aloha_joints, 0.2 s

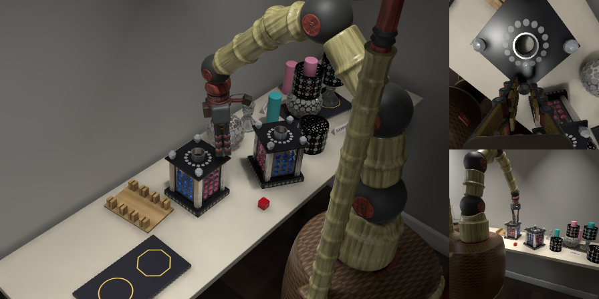R joints -14 11 31 95 -6 47 -47, 539 106 960, -5 -10 -99, 91 -41 0, 21. Torso joints 222. Base. Camera -546 820 2056, 63 -42 -65, -52 -85 5
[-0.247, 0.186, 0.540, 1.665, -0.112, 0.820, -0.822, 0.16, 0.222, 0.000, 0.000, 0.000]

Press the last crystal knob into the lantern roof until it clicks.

[-0.246, 0.195, 0.551, 1.667, -0.116, 0.795, -0.818, 0.00, 0.222, 0.000, 0.000, 0.000]
